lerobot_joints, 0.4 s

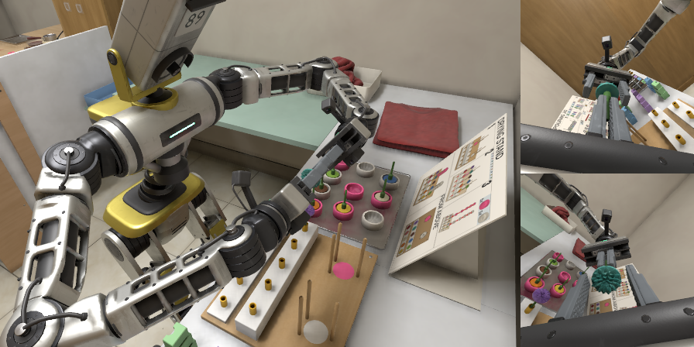R joints 68 44 -67 109 -32 32 -123, 421 29 1097, 0 100 0, 57 0 82, 54. L joints 85 62 -89 109 -1 43 -148, 420 70 1096, 0 -100 0, -57 0 -82, 5. Torso joints 368. Base. Camera 655 -426 1489, -49 63 -60, 81 59 -4
{"right_j1.pos": 67.9, "right_j2.pos": 43.9, "right_j3.pos": -67.1, "right_j4.pos": 108.7, "right_j5.pos": -32.0, "right_j6.pos": 31.5, "right_j7.pos": -123.3, "right_grip.pos": 49, "left_j1.pos": 85.3, "left_j2.pos": 61.7, "left_j3.pos": -88.8, "left_j4.pos": 108.5, "left_j5.pos": -1.0, "left_j6.pos": 43.0, "left_j7.pos": -148.4, "left_grip.pos": 5, "t1.pos": 367.7, "forward.pos": 0.0, "left.pos": 0.0, "turn_left.pos": 0.0}

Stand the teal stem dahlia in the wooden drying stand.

{"right_j1.pos": 67.9, "right_j2.pos": 43.9, "right_j3.pos": -67.1, "right_j4.pos": 108.7, "right_j5.pos": -32.0, "right_j6.pos": 31.5, "right_j7.pos": -123.3, "right_grip.pos": 30, "left_j1.pos": 85.1, "left_j2.pos": 61.4, "left_j3.pos": -88.8, "left_j4.pos": 108.2, "left_j5.pos": -1.0, "left_j6.pos": 43.5, "left_j7.pos": -148.6, "left_grip.pos": 24, "t1.pos": 367.7, "forward.pos": 0.0, "left.pos": 0.0, "turn_left.pos": 0.0}
